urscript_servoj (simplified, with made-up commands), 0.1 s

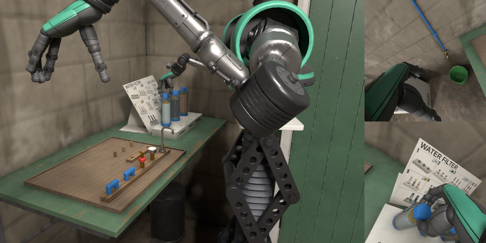R joints -20 46 35 108 39 -73 21, 376 -556 218, 1 0 -100, 86 -51 0, 32, tips 15 23 124, 25 71 125, 7 70 125, -10 41 58, -21 40 52. L joints 21 70 16 112 71 -96 15, 418 426 462, 0 0 -100, -100 0 0, 96, tips 15 12 123, 21 -106 124, 4 -106 125, -13 -107 122, -28 -104 102. Torso joints 434. Base. Camera 173 944 542, 7 -95 -30, -100 -8 1
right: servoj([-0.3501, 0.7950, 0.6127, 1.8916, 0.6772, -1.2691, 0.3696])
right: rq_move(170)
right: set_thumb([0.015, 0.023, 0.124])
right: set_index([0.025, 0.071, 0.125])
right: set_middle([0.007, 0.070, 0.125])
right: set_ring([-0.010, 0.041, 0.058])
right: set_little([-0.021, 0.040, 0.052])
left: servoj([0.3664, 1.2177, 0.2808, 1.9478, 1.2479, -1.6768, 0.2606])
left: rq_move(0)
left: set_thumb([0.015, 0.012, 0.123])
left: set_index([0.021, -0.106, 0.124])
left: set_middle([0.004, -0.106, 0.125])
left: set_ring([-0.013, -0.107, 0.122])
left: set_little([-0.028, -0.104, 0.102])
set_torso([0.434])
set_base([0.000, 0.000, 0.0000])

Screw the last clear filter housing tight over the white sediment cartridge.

right: servoj([-0.2145, 0.7701, 0.4614, 1.9233, 0.3446, -1.5029, 0.8603])
right: rq_move(210)
right: set_thumb([0.017, 0.044, 0.118])
right: set_index([0.023, 0.059, 0.122])
right: set_middle([0.006, 0.058, 0.122])
right: set_ring([-0.010, 0.041, 0.057])
left: servoj([0.3668, 1.2177, 0.2801, 1.9469, 1.2479, -1.6761, 0.2600])
set_base([0.000, 0.000, 0.0003])
